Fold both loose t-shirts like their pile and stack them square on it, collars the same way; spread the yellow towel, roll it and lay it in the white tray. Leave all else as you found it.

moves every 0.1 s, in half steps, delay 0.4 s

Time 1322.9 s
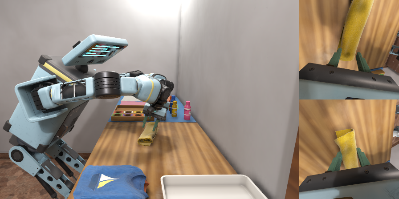C513 R502601502476596516405473514045e462533440 L509600538472596492405473513046e481545604

R488506502495502469500 L488504502497500469505e489482533
R486508500495500469500 L486508502497500469500e490482527
R488510500496500473500 L486508500496500473500e490486525
R491506503498500484500 L492506501496500483500
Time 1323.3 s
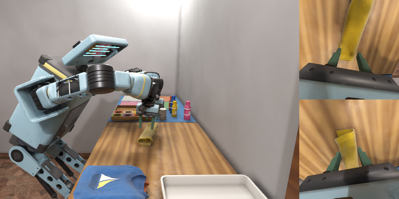C513 R499601502497599512401495514051e458527434 L506600538494599489401495514049e479541614

R498504502499500494503
R502498500
hold
hold
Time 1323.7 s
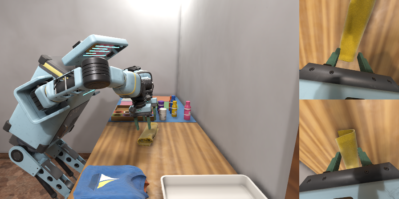C513 R496602502518598510402516514051e454521432 L503601538515598486402517514054e476538620

hold
R499508494506500499500 L497508493507502497500
R498516490511502496500 L496516487513502494500
R498520486513504494500 L495518483517502495500
R498520490513502494500 L496518487517502495503
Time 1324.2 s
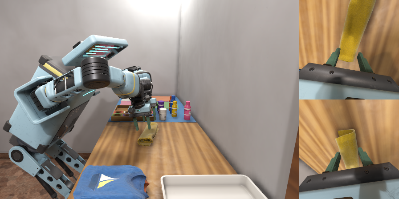C513 R496602502519598509403518514054e454521432 L504601538515598486402517514054e476538621

R499520494513502496500 L497518491515502494500
R499518496513502496500 L499518494513502494500
R500518498 L500518498509500495500
R500518500502500498500 L498518500504500499500
